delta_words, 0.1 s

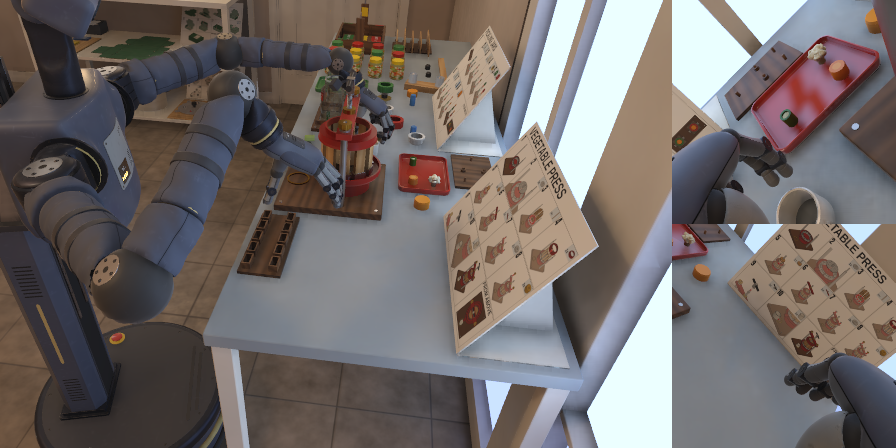R -43 485 747, 0 100 0, 99 0 15, 96, tips 15 -12 123, 21 106 124, 4 106 125, -13 107 122, -28 104 102. L 123 633 1301, 0 100 0, -96 0 29, 60, tips 15 -9 124, 24 -84 125, 6 -84 125, -10 -41 65, -21 -40 59. Base. Camera 689, 2 59 81, 100 -4 0

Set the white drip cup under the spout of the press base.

R right 0 L right 1 down 5 close 1t500500500i500500500r500500500l500500499 B500500500
